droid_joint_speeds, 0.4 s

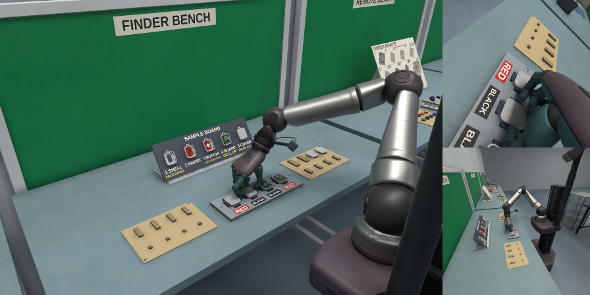R joints 58 56 81 110 -25 50 -64, 438 97 17, 0 0 -100, 0 100 0, 26, tips 16 18 107, 16 75 108, 6 44 74, -10 41 65, -21 39 59. Torso joints 524. Base. Camera -222 682 625, 72 -53 -46, -60 -80 -1

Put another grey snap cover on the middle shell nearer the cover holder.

[0.19, -0.02, 0.13, -0.10, 0.07, 0.25, -0.11, 0.71, 0.000, 0.000, 0.000, 0.000, 0.000, 0.000, 0.000, 0.000, 0.000, 0.000, -0.003, 0.000, 0.000, 0.000, 0.000, 0.000, 0.000, 0.000, 0.000]
